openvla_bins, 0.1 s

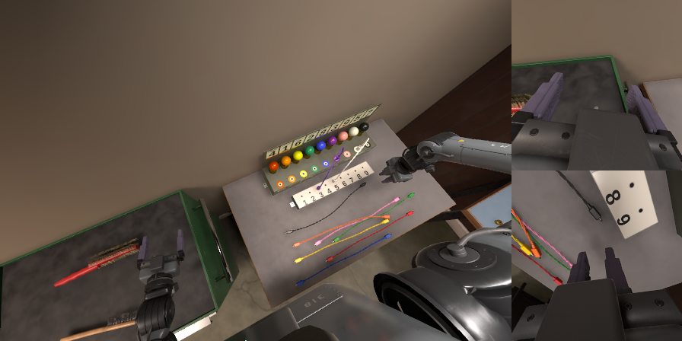R 584 31 820, 9 36 93, -6 -93 36, 26. L -304 223 600, -27 -66 70, 96 -14 25, 94. Base. Head -25 68. Camera 904, 0 -37 -93

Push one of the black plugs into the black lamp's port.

125 131 133 130 135 115 70 128 128 128 128 128 128 255 128 128 128 128 128
